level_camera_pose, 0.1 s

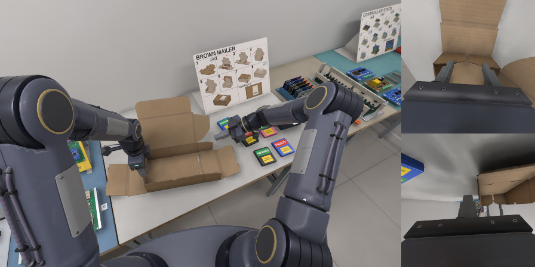R 74 683 513, -82 57 -4, 4 -1 -100, 0. L -222 661 358, -1 100 1, -19 -1 98, 63. Base. Head -10 52. Camera 1544, 0 79 62, 100 0 0
R519671378418557496504499400000 L444665340499600501481499598063 B500500500 E500500

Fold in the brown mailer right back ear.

R511677379417556496505500400000 L445669339500600500481500598066 E499500
